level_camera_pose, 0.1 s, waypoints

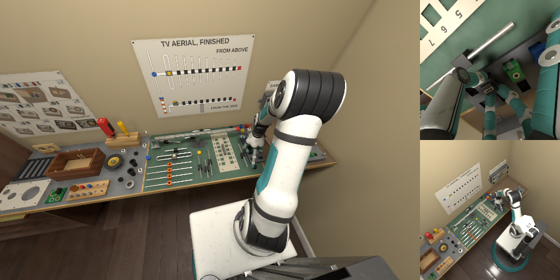R 256 720 518, 0 100 0, 99 0 17, 23, tips 0 -20 146, 112 -37 130, 11 16 147, -11 16 146, -112 -37 130. Base. Camera 758, 0 77 64, 100 0 0
R564680379500600500599500517023t500500500i500500500m500500500r500500500l500500500 B500500500

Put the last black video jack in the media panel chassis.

R564678379500600500599500517014t500537469i493503507m481470475r518472476l508503507
